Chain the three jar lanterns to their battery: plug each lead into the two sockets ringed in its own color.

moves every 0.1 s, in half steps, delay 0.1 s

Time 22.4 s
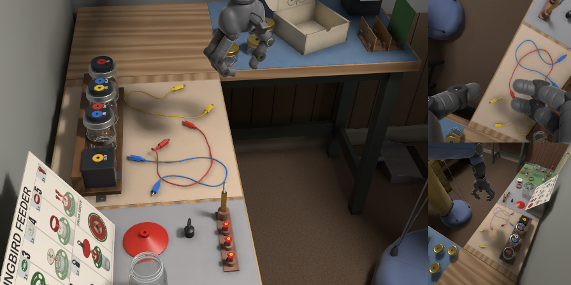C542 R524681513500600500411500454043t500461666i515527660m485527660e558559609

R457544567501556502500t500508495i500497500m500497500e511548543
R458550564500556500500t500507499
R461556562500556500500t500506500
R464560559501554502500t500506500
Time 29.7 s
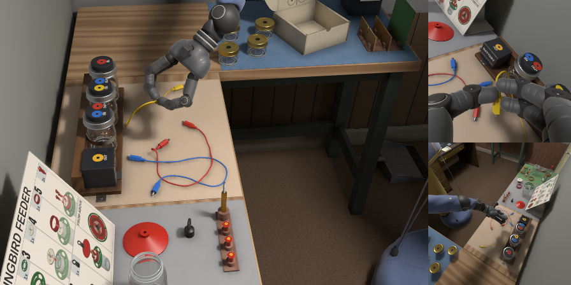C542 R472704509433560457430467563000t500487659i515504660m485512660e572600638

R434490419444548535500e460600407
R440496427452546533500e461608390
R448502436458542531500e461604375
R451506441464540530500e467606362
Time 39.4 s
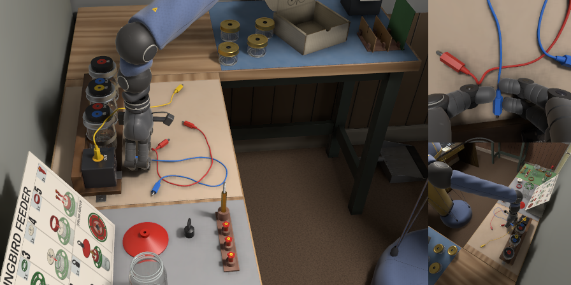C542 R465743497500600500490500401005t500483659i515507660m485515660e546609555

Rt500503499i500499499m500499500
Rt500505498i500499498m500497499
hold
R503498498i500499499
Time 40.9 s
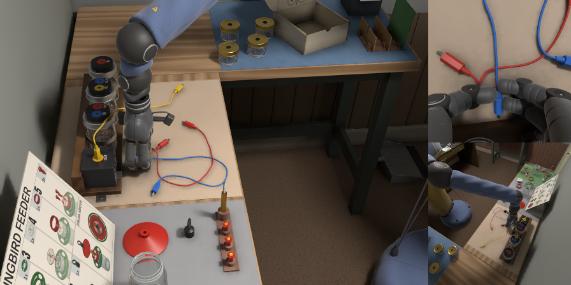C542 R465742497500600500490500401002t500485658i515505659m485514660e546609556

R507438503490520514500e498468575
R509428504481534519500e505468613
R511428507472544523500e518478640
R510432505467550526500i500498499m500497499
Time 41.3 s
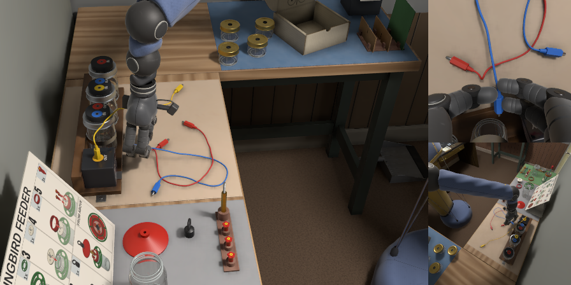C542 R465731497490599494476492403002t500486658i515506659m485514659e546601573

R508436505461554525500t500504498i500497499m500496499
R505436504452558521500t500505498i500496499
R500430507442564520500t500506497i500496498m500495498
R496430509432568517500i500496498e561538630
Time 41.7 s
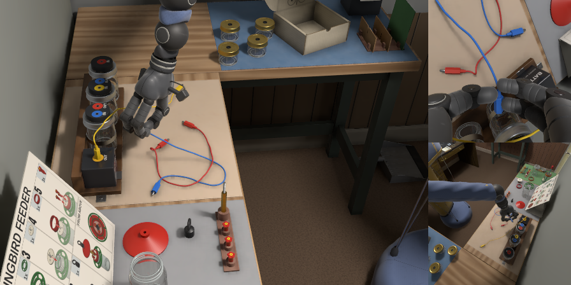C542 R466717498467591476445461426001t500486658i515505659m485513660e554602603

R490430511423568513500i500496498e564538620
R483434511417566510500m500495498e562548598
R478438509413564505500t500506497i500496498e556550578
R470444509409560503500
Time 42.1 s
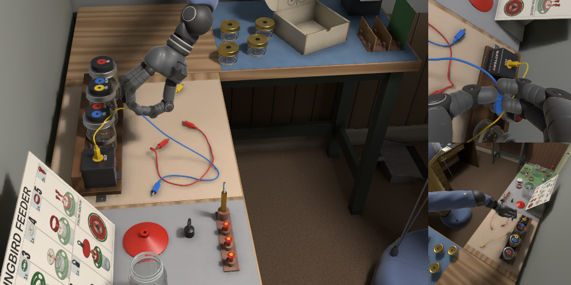C542 R463702499442569457428432488000t500486659i515504659m485513660e566609627

R465454508408558504500i500496498
R458466508405554503500e526576507
R452476507405548503500m500494498e514586481
R448490507410542507500e507598458
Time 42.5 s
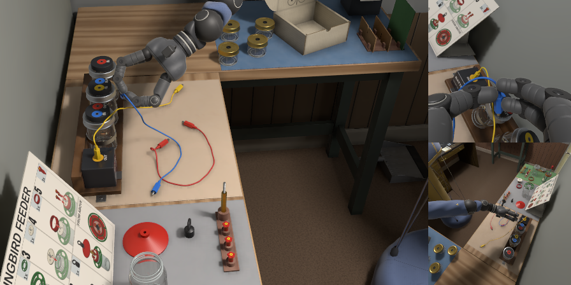C542 R454691501421539452438449560000t500486659i515504659m485513660e574621635

R448506507418538509500e502606440
R456516505434528508500e500600433
R465522501453520508500e500582436
R477518501471512507500
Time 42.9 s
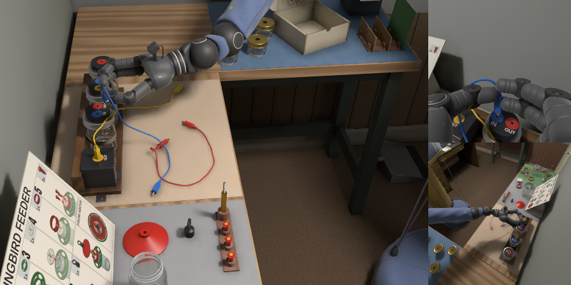C542 R443691503409511460459493591000t500486659i515504659m485513660e575639626

R489516498486506504500
R494506499
hold
hold
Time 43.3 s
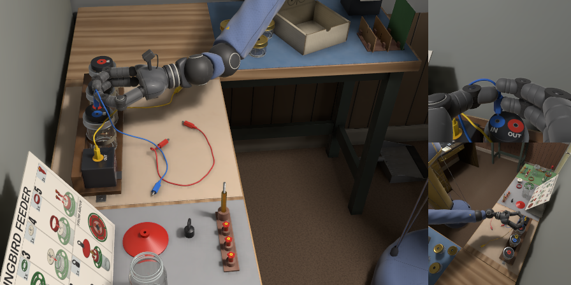C542 R439694503407503464464505593000t500486659i515504659m485513660e575646620

hold
hold
R503500498502500499500
R502502499502500496500e503510498
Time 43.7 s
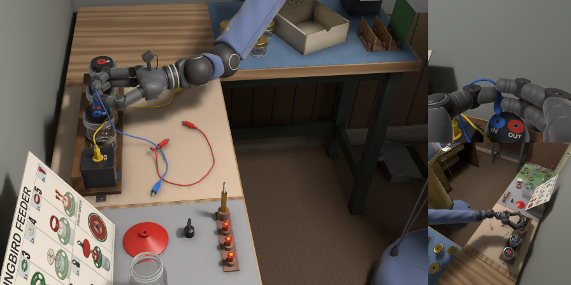C542 R439694503407503464464505593000t500486659i515504659m485513660e575646619

R501504497503500493500e507512500
R501506497502500492500e507512500
R501504497503500493500
R502504496e508516497
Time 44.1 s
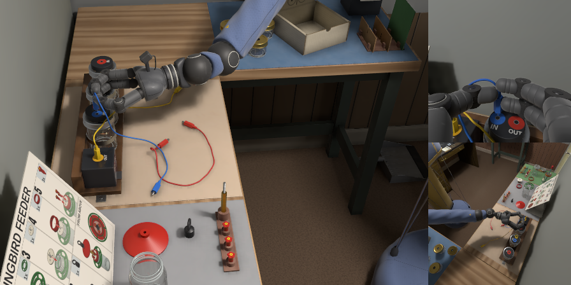C542 R438696503407508464465505593000t500486659i515504659m485513660e576648620

R502506496501498497500e508522495
R503508498e510524494
R503504501500500500500
R504510500503500501500
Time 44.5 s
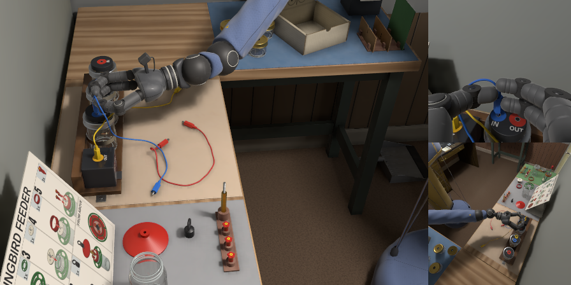C542 R438698502407510464464505593000t500486659i515504659m485513660e578651620

R504510500
R503512498
R504514500
R504516500503500501500
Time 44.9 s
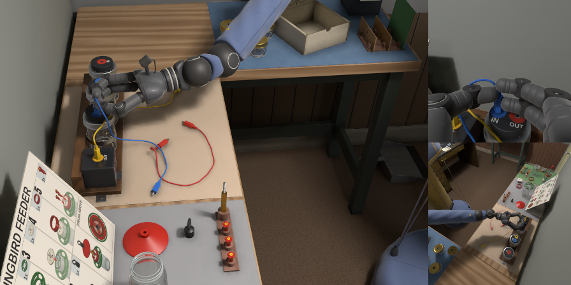C542 R438700502407510464464504593000t500486659i515504659m485513660e578652619

R504514500
R506518498503500501500
R506522498
R506524498503500501500
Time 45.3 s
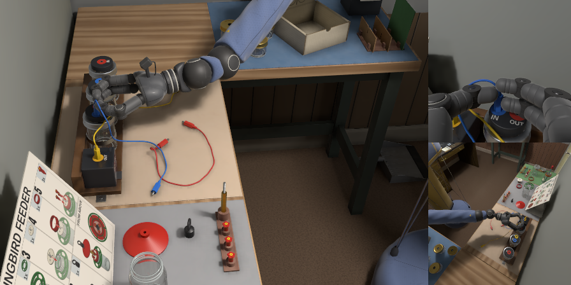C542 R439700502407510464464503593000t500486659i515504660m485513660e578653618

R502498499
hold
R502498499500500500500
hold
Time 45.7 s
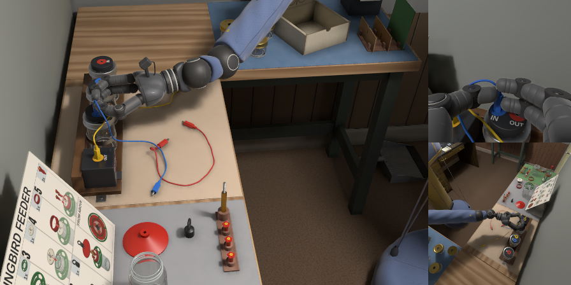C542 R438700502407510464464502593000t500486659i515504660m485513660e578653618

R504498500
hold
R504498500501500502500m500495498
R506496501t500501498i500504499m500500499
R507496500t500494499i500513500m500506499
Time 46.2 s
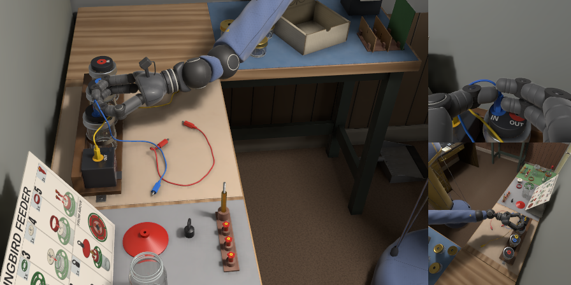C542 R438700502407510464464502593000t500486659i515504660m485513660e578653619

R508496502t500490500i500518500m500509500
R511496502t500490501m500509500
R517492504
R527490505t500498500m500502500
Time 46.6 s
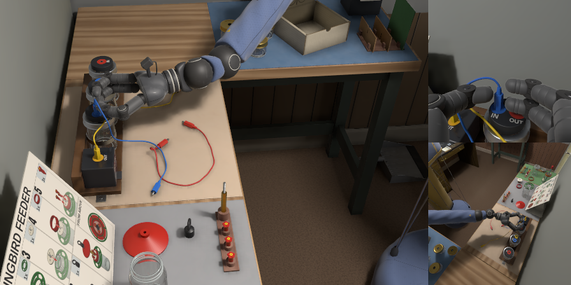C542 R439700502407510464464502593020t500478659i515520660m485521660e579653620

R539486509503498501500
R551482510509496499500e510476539
R561476514522490498500e509452556
R565472516537482495500e509428570
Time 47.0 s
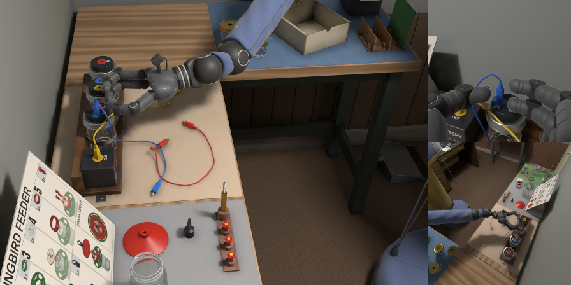C542 R447699504408511463463499593024t500476659i515523660m485523660e581650626

R568472521557472492500e510404579
R568476525571462493500e510390579
R567482531580454492500e507388567
R567492535586448490500e505402549
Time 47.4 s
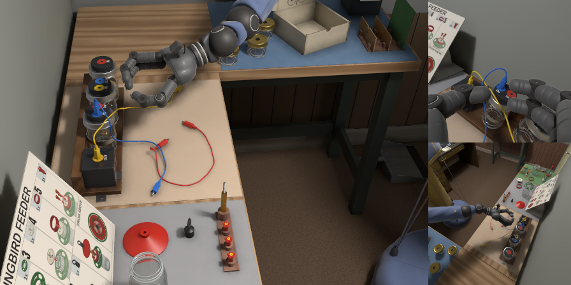C542 R461694508416530455447468578024t500476659i515523660m485523660e583632641

R567500538589444491500e498414530
R567510538589440491500e486430509
R564520538587436488500e473446487
R564530538583434485500e461460465
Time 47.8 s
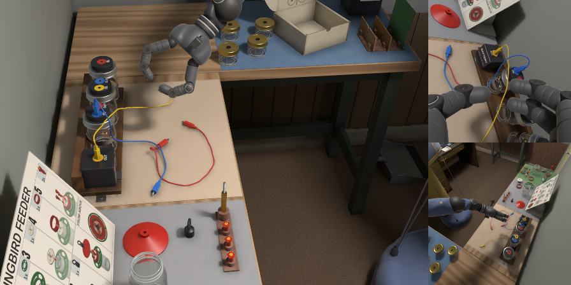C542 R475696516436562455425437521024t500476659i515523660m485523660e583614649

R562542534580430480500
R556552533576430473500
R550566527570428468500
R543574523562432463500
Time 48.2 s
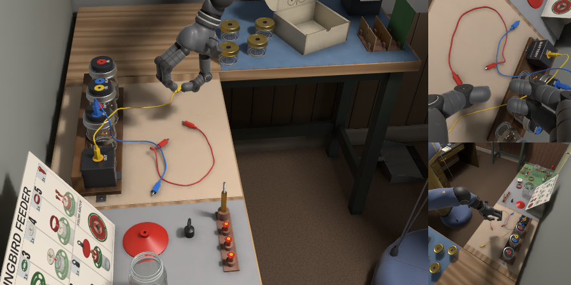C542 R488706524463589472427454450024t500476659i515523660m485523660e575608640

R536582520547442463500e431510383
R527582513535456469500e445518395
R521572510521472477500e464526421
R515558505512484485500e479528445
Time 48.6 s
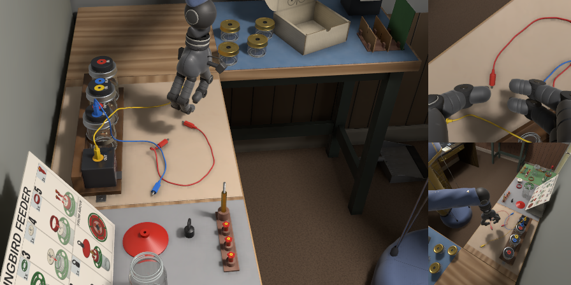C542 R496723530493600495451492413024t500476659i515523660m485523660e562610620

R508540505e490520469
R504522500
hold
R503498498
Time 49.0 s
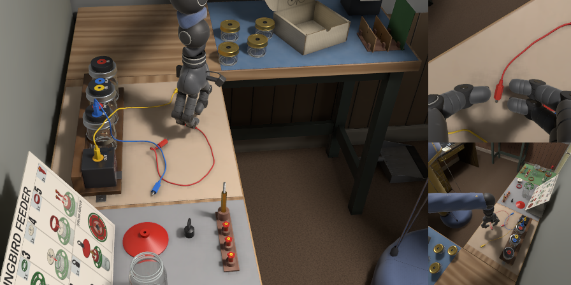C542 R498733531499600500457500410024t500476659i515523660m485523660e560614613

hold
hold
R502504499t500502500
R502512499t500504499i500498500m500498500
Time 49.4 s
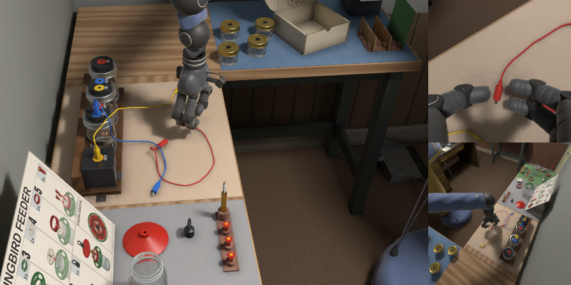C542 R498734530499600500457500410024t500476659i515523660m485523660e560614613

R504520500502500499500t500502500i500497500
R504524500t500502499i500499499
R503524498500500500500t500503499i500497499m500497499
R503520498t500500499i500499500m500499500
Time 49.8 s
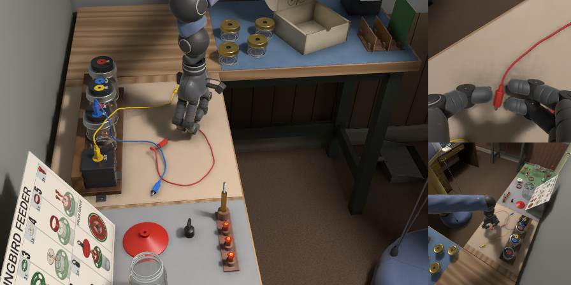C542 R498739530500600501457501410019t500479658i515521659m485521660e559616611

R503512498t500502499i500498499m500498499
R502508499t500498501i500500501m500500501
hold
Ri500501501m500501501
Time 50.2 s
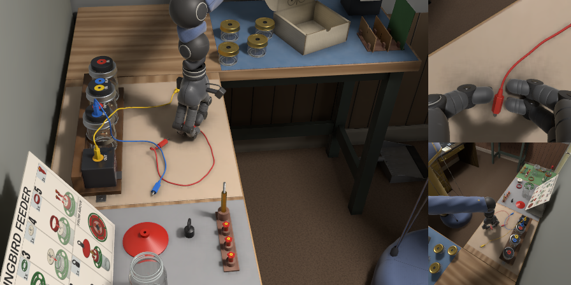C542 R498742530500600500457500410017t500480658i515519659m485519660e560618611

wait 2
Rt500505500i500495500m500495500
hold
Rt500505500i500495500m500495500
Rt500503500i500495500m500495500
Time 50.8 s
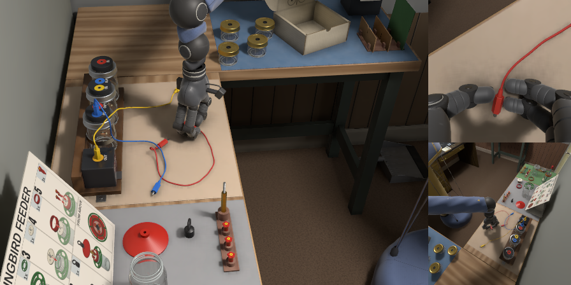C542 R498742530500600500457500410011t500483658i515516660m485516660e560618611

Rt500503500i500495500m500495500
Rt500498500i500495500m500498500
Ri500495500m500500499
R504498500i500494500
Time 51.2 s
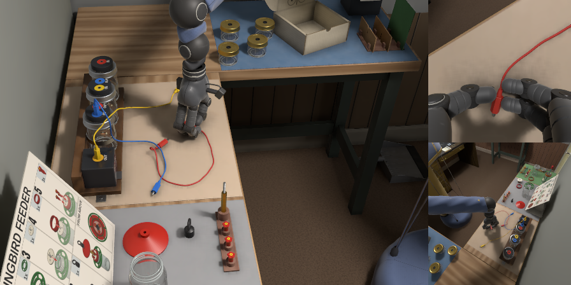C542 R498742530500600500457500410007t500483659i515511661m485513661e560618611

R504500500i500494499
Ri500494499
Rt500502500i500499500m500499500
R502498499t500504499i500499499m500497499
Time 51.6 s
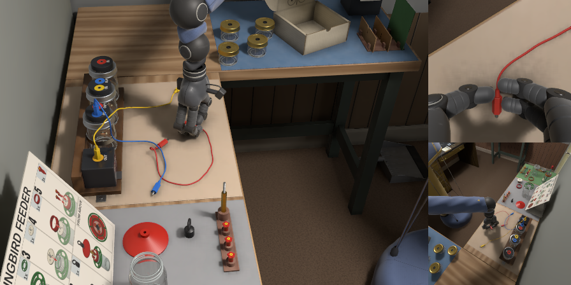C542 R498742530500600500457500410005t500482658i515506660m485514660e560618611

Ri500499499
Rt500504499
Ri500498499m500497499
hold
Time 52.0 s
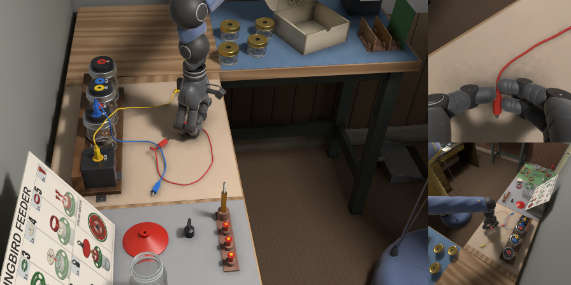C542 R498742530500600500457500410003t500484658i515506660m485513660e560618610

hold
R502492499
R502486499
R503472501498502501500t500503499m500497499
R503456501498506504500t500503498i500498499m500497499
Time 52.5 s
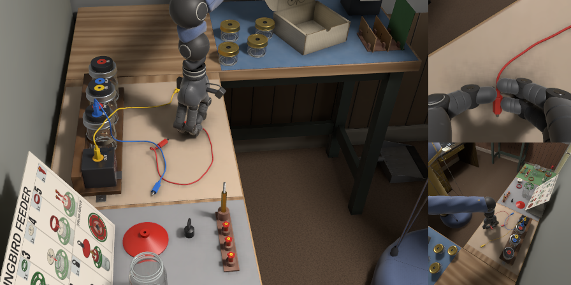C542 R498741530500600500457500410002t500484658i515505660m485512660e560618611

R502434499492518510500
R499418498485532517500
R492404498474550526500
R485398495464564530500i500498499
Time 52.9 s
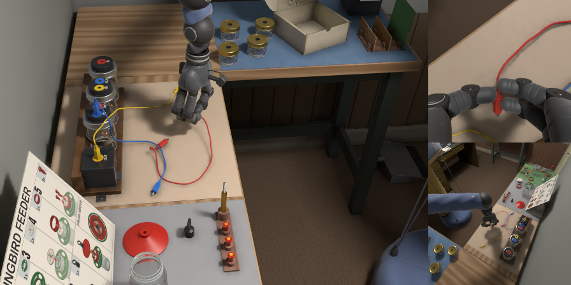C542 R497729530492600495445492417002t500485658i515505659m485512660e563614620

R473398491454572532500t500504498i500497499m500496499e564482604
R463402486445576533500t500505498e565486596
R450410482436574529500i500496498m500495498e565496584
R438418477427570527500t500506497i500496498m500494498e561508570
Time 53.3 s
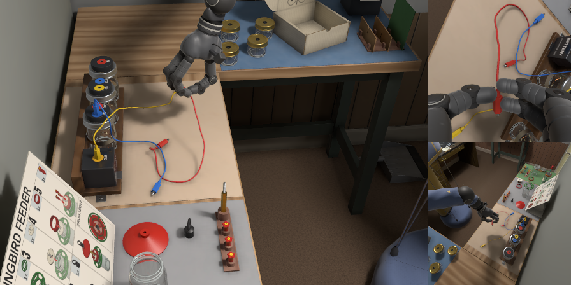C542 R490708528463590477419457461001t500485659i515504660m485512660e575610640

R426428473421564524500t500507497e550516553
R420440470417558522500t500507496i500496498m500494497
R415456471414550517500i500496498
R412470473413542515500
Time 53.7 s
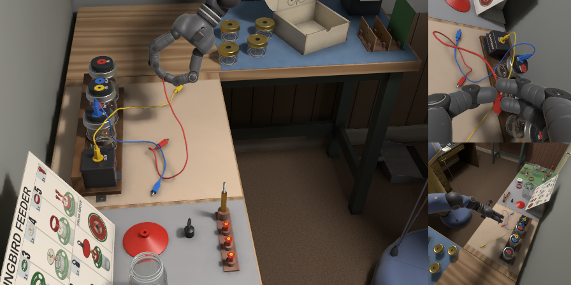C542 R475693521435564460424442529000t500485659i515504659m485512660e584612651

R408484471410536515500
R406494467407530514500e489600445
R412510473416522513500e483606428
R421518477429514512500e482606419
